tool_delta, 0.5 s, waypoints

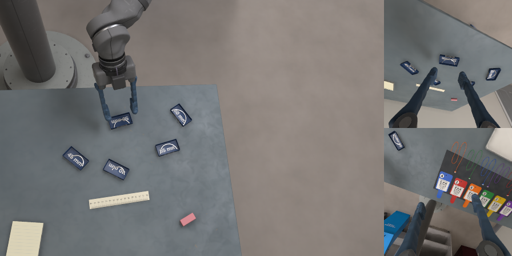R -434 904 375, 0 100 0, -78 0 -63, 124. L -19 1036 427, 14 91 -38, 94 0 35, 58. Camera 1110, 16 92 35, 99 -17 0

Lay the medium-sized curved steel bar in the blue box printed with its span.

R500500500 L527503399501542501532
